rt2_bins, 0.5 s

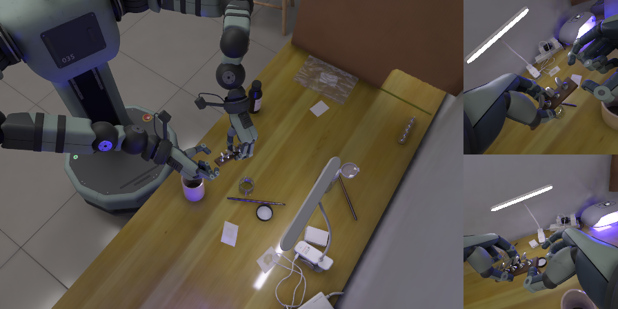R 598 120 190, 18 89 -41, 98 -21 -2, 26, tips 13 13 91, 13 66 92, 5 37 63, -9 34 55. L 599 184 166, 5 -31 -95, -100 -8 -3, 19, tips 12 -21 105, 19 -52 105, 5 -52 105, -8 -36 47. Camera 942 -115 985, -37 31 -88, 60 80 3

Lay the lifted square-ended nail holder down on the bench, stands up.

0 130 125 128 109 69 152 166 128 128 128 128 128 128 128 128 128 128 128 128 128 128 128 128 136 126 242 128 128 128 128 128 128 128 128 128 128 128 128
